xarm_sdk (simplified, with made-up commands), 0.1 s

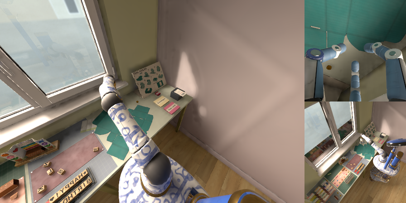R 668 -151 890, 0 0 -100, 99 13 0, 42, tips 0 -29 146, 25 14 147, -25 14 147. Base. Head -46 44. Camera -3 92 1536, 50 -52 -69, -72 -69 0
arm.set_servo_cartesian([667.6, -151.1, 890.3, 180.0, -0.1, 97.3])
arm.set_gripper_position(251)
arm.move_thumb(0.0, -29.2, 146.4)
arm.move_index(25.0, 14.4, 146.6)
arm.move_middle(-25.1, 14.3, 146.6)
base.move(0.0, 0.0, 0.0)
head.move(-46.0, 43.9)

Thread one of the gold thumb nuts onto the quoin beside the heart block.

arm.set_servo_cartesian([667.6, -151.1, 890.4, 180.0, -0.1, 97.3])
arm.set_gripper_position(252)
arm.move_thumb(0.0, -28.9, 146.4)
arm.move_index(25.3, 14.5, 146.7)
arm.move_middle(-24.5, 14.2, 146.2)
base.move(0.0, -6.9, 0.0)
